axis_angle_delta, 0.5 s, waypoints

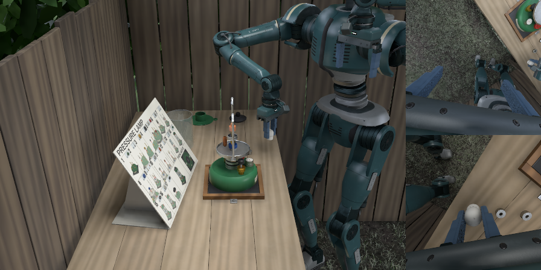R 305 -101 83, 0 0 -100, 98 19 0, 29. L 314 273 449, 0 0 -100, 0 -100 0, 110. Base. Camera 1360 1083 881, -48 -76 -45, -83 55 -4

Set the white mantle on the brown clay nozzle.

right position: 11.3 4.1 14.6; rotation: -0.66 0.75 -0.03 0.1; gripper: 2.6
left position: 0.0 0.0 0.0
base: 0.0 0.0 0.0
